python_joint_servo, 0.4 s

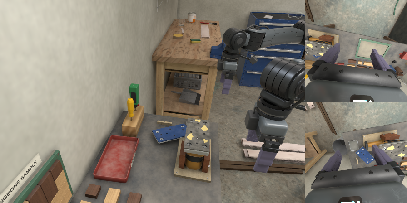R joints 14 -7 -30 81 7 -96 23, 461 -14 1110, 0 0 -100, 0 100 0, 94. L joints 5 9 15 99 26 -107 -41, 424 425 1159, 0 0 -100, 0 100 0, 94. Torso joints 786. Base. Camera 609 858 1564, 16 -82 -55, -98 -20 0
right.servo_j([0.240, -0.123, -0.520, 1.413, 0.127, -1.682, 0.406])
right.gripper.move(0.094)
left.servo_j([0.081, 0.160, 0.255, 1.727, 0.461, -1.875, -0.711])
left.gripper.move(0.094)
torso.move(0.786)
base.move(0.000, 0.000, 0.000)

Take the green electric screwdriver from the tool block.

right.servo_j([0.243, -0.125, -0.518, 1.410, 0.127, -1.682, 0.405])
left.servo_j([0.084, 0.161, 0.254, 1.724, 0.460, -1.876, -0.710])
base.move(0.092, -0.005, 0.091)
